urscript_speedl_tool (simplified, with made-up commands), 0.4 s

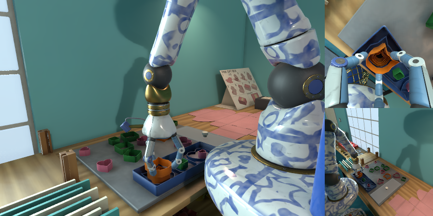R -14 290 538, 0 100 -1, 48 1 88, 59, tips 0 -37 146, 33 19 146, -32 19 146. Base. Camera 354, -1 23 97, 100 3 0

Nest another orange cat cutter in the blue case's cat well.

speedl(in_tool([0.001, 0.000, 0.028, 0.00, 0.00, 0.00]), a=5)
rq_move(175)
set_thumb([0.000, 0.000, 0.000])
set_index([0.000, 0.000, 0.000])
set_middle([0.000, 0.000, 0.000])
set_base([0.000, 0.000, 0.000])
